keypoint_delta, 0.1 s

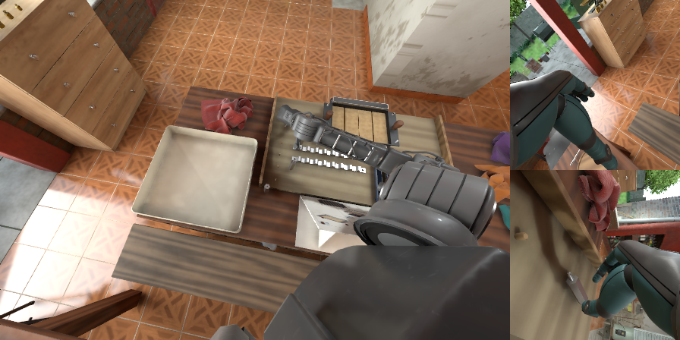R 155 669 526, 38 70 60, -84 0 54, 21, tips 15 22 125, 15 72 126, 6 43 74, -10 40 66. L -507 335 -254, 0 100 0, 77 0 -64, 96, tips 15 12 123, 21 -106 124, 4 -106 125, -13 -107 122. Base. Head -50 68. Camera 1562, 0 93 37, 100 0 0

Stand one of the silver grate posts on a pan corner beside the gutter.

R501515499504500498496500502t500500500i500500500m500500500r500500500 L500500500
